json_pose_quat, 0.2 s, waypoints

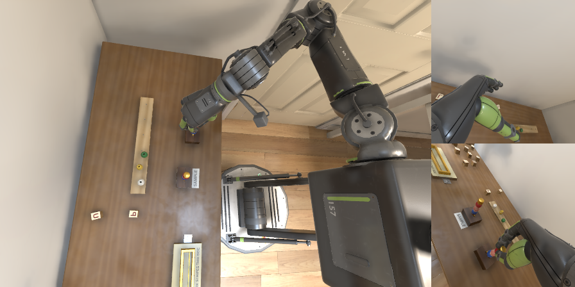R 405 -280 105, 0 0 -100, 89 46 0, 5, tips 16 34 124, 23 50 124, 7 58 126, -10 40 58, -21 40 52. L 591 109 259, -1 -95 -30, -97 -7 24, 96, tips 15 12 123, 21 -106 124, 4 -106 125, -13 -107 122, -28 -104 102. Camera 480 -100 662, -22 -22 -95, -98 5 21
{"right": {"position": [0.405, -0.280, 0.105], "rotation": [0.003, 0.522, 0.853, 0.000], "gripper": 0.005, "thumb": [0.016, 0.034, 0.124], "index": [0.023, 0.050, 0.124], "middle": [0.007, 0.058, 0.126], "ring": [-0.010, 0.040, 0.058], "little": [-0.021, 0.040, 0.052]}, "left": {"position": [0.591, 0.109, 0.259], "rotation": [0.469, 0.635, -0.497, 0.362], "gripper": 0.096, "thumb": [0.015, 0.012, 0.123], "index": [0.021, -0.106, 0.124], "middle": [0.004, -0.106, 0.125], "ring": [-0.013, -0.107, 0.122], "little": [-0.028, -0.104, 0.102]}}

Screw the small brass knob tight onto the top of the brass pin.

{"right": {"position": [0.405, -0.281, 0.105], "rotation": [0.002, 0.589, 0.808, 0.000], "gripper": 0.000, "thumb": [0.015, 0.044, 0.121], "middle": [0.006, 0.049, 0.122], "ring": [-0.010, 0.041, 0.057], "little": [-0.021, 0.041, 0.052]}}
